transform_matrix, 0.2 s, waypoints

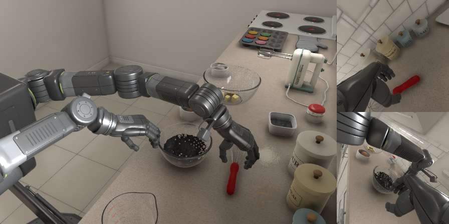R 492 178 129, 19 22 -96, 64 71 29, 34, tips 15 23 124, 21 71 125, 4 71 125, -12 72 122, -28 74 109. L 745 280 76, -1 9 -100, -99 -14 0, 48, tips 15 -15 124, 21 -78 125, 4 -79 126, -12 -79 122, -28 -81 109. Camera 822 -317 658, -37 73 -58, 89 45 0
right matrix: -0.745 0.638 0.194 0.492 0.667 0.712 0.219 0.178 0.002 0.293 -0.956 0.129; gripper: 0.034; thumb: 0.015 0.023 0.124; index: 0.021 0.071 0.125; middle: 0.004 0.071 0.125; ring: -0.012 0.072 0.122; little: -0.028 0.074 0.109
left matrix: 0.140 -0.990 -0.009 0.745 -0.986 -0.140 0.086 0.280 -0.086 -0.003 -0.996 0.076; gripper: 0.048; thumb: 0.015 -0.015 0.124; index: 0.021 -0.078 0.125; middle: 0.004 -0.079 0.126; ring: -0.012 -0.079 0.122; little: -0.028 -0.081 0.109

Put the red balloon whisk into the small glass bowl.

right matrix: -0.744 0.639 0.194 0.492 0.668 0.711 0.219 0.178 0.002 0.293 -0.956 0.129; thumb: 0.015 0.022 0.125; middle: 0.004 0.072 0.124; little: -0.027 0.074 0.110
left matrix: 0.140 -0.990 -0.009 0.743 -0.986 -0.140 0.086 0.284 -0.086 -0.003 -0.996 0.034; gripper: 0.040; thumb: 0.015 -0.022 0.124; index: 0.021 -0.074 0.125; middle: 0.004 -0.075 0.125; ring: -0.012 -0.077 0.122; little: -0.028 -0.079 0.109
